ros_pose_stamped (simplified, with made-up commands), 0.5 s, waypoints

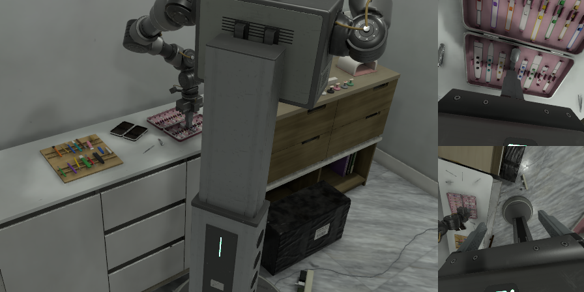R 456 14 1273, 0 0 -100, 0 -100 0, 110. L 389 398 801, 0 0 -100, 93 -37 0, 0. Base. Camera -1187 -377 1828, 78 31 -54, 41 -91 6
right_pose: {position: {x: 0.4563, y: 0.0140, z: 1.2726}, orientation: {x: 1.000, y: 0.000, z: 0.000, w: 0.000}}
right_gripper: {position: 0.1100}
left_pose: {position: {x: 0.3885, y: 0.3976, z: 0.8012}, orientation: {x: 0.827, y: 0.563, z: -0.002, w: 0.000}}
left_gripper: {position: 0.0000}
base: {forward: 0.0000, left: 0.0000, turn_left: 0.000}

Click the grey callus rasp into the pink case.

right_pose: {position: {x: 0.4564, y: 0.0144, z: 1.2726}, orientation: {x: 1.000, y: 0.000, z: 0.000, w: 0.000}}
left_pose: {position: {x: 0.3878, y: 0.3979, z: 0.7879}, orientation: {x: 0.827, y: 0.562, z: -0.001, w: 0.000}}
